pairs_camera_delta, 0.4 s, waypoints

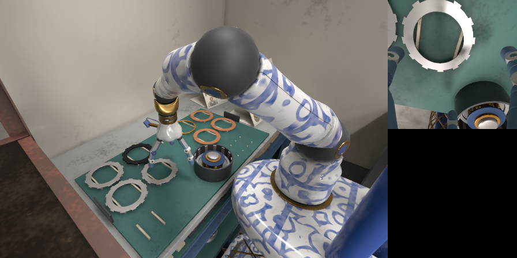R -82 97 713, 1 84 54, 82 -32 48, 142, tips 0 -80 147, 70 41 147, -70 41 147. Base. Camera 562, -1 -84 -54

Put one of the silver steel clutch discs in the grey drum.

position x=-47 y=+35 z=+17 rotation rx=+0.0 ry=+13.0 rz=+8.5 grip=-1 thumb thumb_x=+0 thumb_y=+0 thumb_z=+0 index index_x=-1 index_y=-1 index_z=+0 middle middle_x=+1 middle_y=+0 middle_z=+0 | base forward=+0 left=+0 turn_left=+0.0
